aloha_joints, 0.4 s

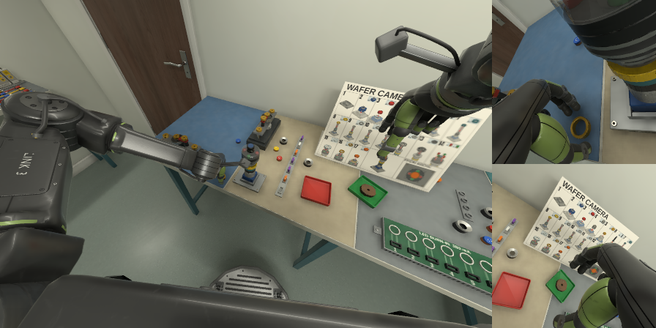R joints 125 60 -90 130 -94 107 -87, 382 -256 314, 0 0 -100, 87 -49 0, 72, tips 15 4 124, 24 90 126, 6 90 126, -10 40 66, -22 39 59. L joints 97 35 -123 119 -141 71 -68, 463 140 23, 2 0 -100, -98 -17 -2, 47, tips 15 -15 125, 24 -77 125, 6 -78 125, -10 -41 66, -21 -39 60. Torso joints 430. Base. Head 6 50. Camera 99 7 544, 63 6 -77, 10 -99 0
[1.692, 0.618, -2.154, 2.079, -2.454, 1.234, -1.192, 0.49, 0.015, -0.015, 0.125, 0.024, -0.077, 0.125, 0.006, -0.078, 0.125, -0.010, -0.041, 0.066, -0.021, -0.039, 0.060, 2.188, 1.053, -1.566, 2.264, -1.644, 1.865, -1.525, 0.75, 0.015, 0.004, 0.124, 0.024, 0.090, 0.126, 0.006, 0.090, 0.126, -0.010, 0.040, 0.066, -0.022, 0.039, 0.059, 0.430, 0.000, 0.000, 0.000, 0.101, 0.880]

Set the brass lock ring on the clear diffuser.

[1.668, 0.611, -2.161, 2.065, -2.479, 1.228, -1.181, 0.49, 0.015, -0.016, 0.125, 0.024, -0.077, 0.126, 0.006, -0.078, 0.126, -0.010, -0.040, 0.065, -0.021, -0.039, 0.060, 2.187, 1.053, -1.567, 2.263, -1.644, 1.865, -1.526, 0.74, 0.015, 0.004, 0.124, 0.024, 0.091, 0.126, 0.006, 0.090, 0.126, -0.010, 0.040, 0.065, -0.022, 0.039, 0.059, 0.430, 0.000, 0.000, 0.000, 0.100, 0.880]
